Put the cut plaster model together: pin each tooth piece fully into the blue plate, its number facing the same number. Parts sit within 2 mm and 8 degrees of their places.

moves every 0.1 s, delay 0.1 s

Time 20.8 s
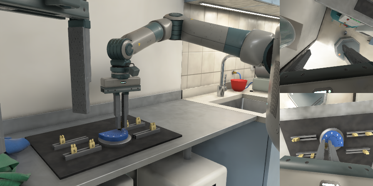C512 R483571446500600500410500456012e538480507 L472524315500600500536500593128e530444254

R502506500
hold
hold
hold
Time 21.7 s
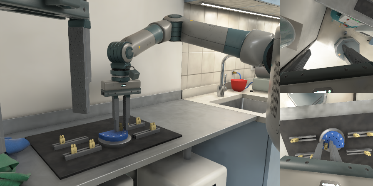C512 R483573446500600500410500456023e537481507 L472524315500600500536500593128e530444254

R502484500
R502476501500502500500
R502474504500505500500
R502479508500512500500
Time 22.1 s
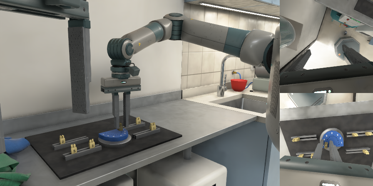C512 R484567446500600500409500458023e539478508 L472524315500600500536500593128e530444254

R502487514500520500500e508490504
R502494519499529500500e510492507
R503498525500537500500
R503499528500542500500
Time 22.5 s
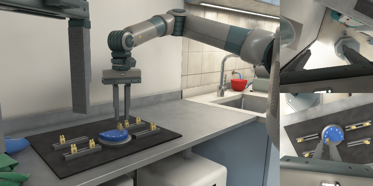C512 R484564451500600500402500481023e542474510 L472524315500600500536500593128e530444254

R504500529500544500500
R504501529500545500500
R504503529500545500500e513496511
R503505528500543500500e511497509
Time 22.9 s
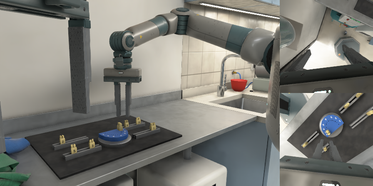C512 R485564460500600500406500533023e547473514 L472524315500600500536500593128e530444254

R503509527500540501500e510498508
R503512522500534500500
R503513517500525500500
R502510511500516500500
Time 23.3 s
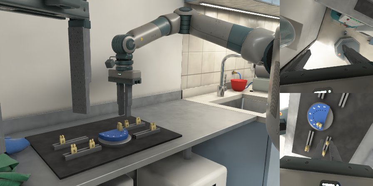C512 R485568470500600500432500574023e551473517 L472524315500600500536500593128e530444254

hold
R501502502
hold
hold
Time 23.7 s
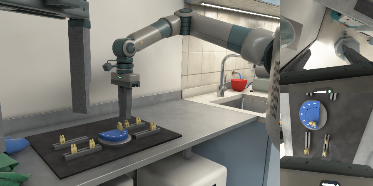C512 R485570471500600500438500578023e551474518 L472524315500600500536500593128e530444254

R501511500
R500521500
R500524501
R500517501
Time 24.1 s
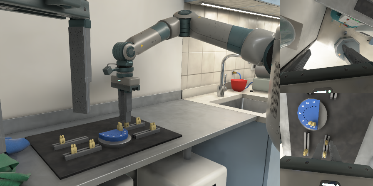C512 R485575471500600500437500578023e549477518 L472524315500600500536500593128e530444254

R501508501
R502503500500500501487
hold
hold
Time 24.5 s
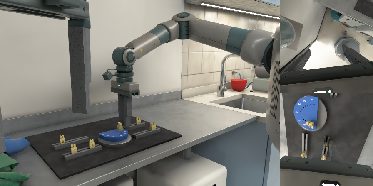C512 R485578471500600500437500578013e549478518 L472524315500600500536500593128e530444254

hold
R501498500
R501491500500500500497
R501483500500500500506
R501473498500497500500
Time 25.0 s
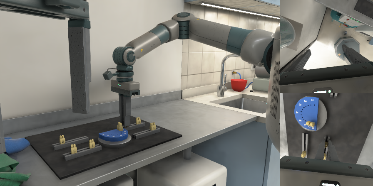C512 R485576471500600500437500578013e549477518 L472524315500600500536500593128e530444254

R501467493500492500500
R501466486500483500500e498484491
R500468478500474500500
R501475470500465499500
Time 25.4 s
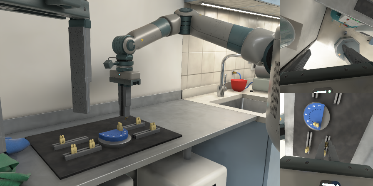C512 R485564466500600500422500563013e550471516 L472524315500600500536500593128e530444254

R500482464500459499500
R500490460500455500500
R500495460500454500500e480504482
R501498462500456500500e480504481
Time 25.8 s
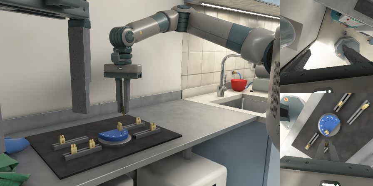C512 R484560454500600501402500522013e544471511 L472524315500600500536500593128e530444254

R501500467500460500500e482505483
R501501474499469500500e486506487
R501504482499479500500
R501510491499489500500
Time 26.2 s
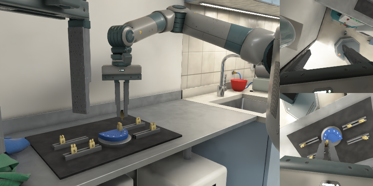C512 R484561444500600500402500482013e539472506 L472524315500600500536500593128e530444254

R501516496
R501514500
hold
hold
